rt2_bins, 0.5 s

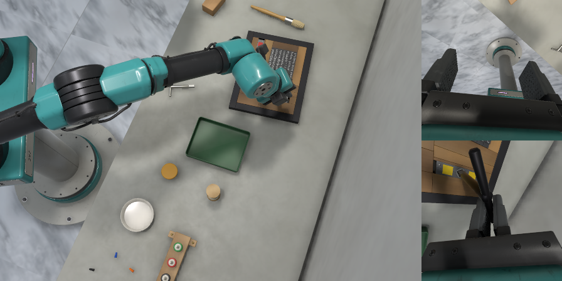R 919 -110 929, 50 13 -85, 83 20 52, 9. L 683 311 1093, 0 0 -100, 0 -100 0, 94. Camera 702 -561 1952, 0 31 -95, 99 -11 -3

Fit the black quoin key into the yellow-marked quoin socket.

0 128 128 117 128 128 128 255 128 128 128 128 128 128 0
